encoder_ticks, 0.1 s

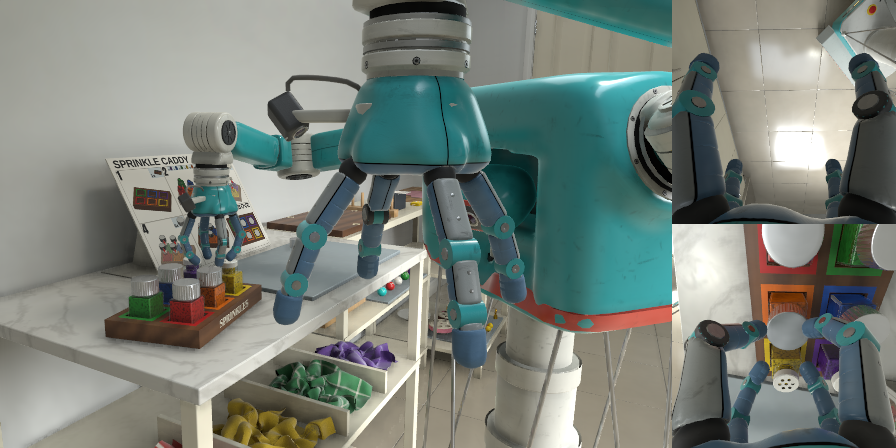R joints 64 53 -49 98 79 -101 127, 486 -252 113, 1 1 -100, 28 -96 0, 46, tips 0 -29 122, 30 0 123, 0 31 123, -29 0 122. L joints 58 79 -29 113 -80 111 -41, 393 371 237, 0 0 -100, 0 -100 0, 126, tips 0 73 123, 73 0 123, 0 -73 123, -73 0 123. Torso joints 405. Base. Camera 515 646 335, -27 -95 -18, -96 27 1
2771,2646,1496,3168,2949,899,3498,46,0,-29,122,30,0,123,0,31,123,-29,0,122,2708,2945,1717,3339,1136,3310,1583,126,0,73,123,73,0,123,0,-73,123,-73,0,123,405,0,0,2048

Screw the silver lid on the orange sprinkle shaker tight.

2721,2737,1532,3294,2993,895,3443,53,0,-33,123,33,0,123,0,33,123,-33,0,122,2708,2945,1717,3339,1136,3310,1583,126,0,73,123,73,0,123,0,-73,123,-73,0,123,405,0,0,2048
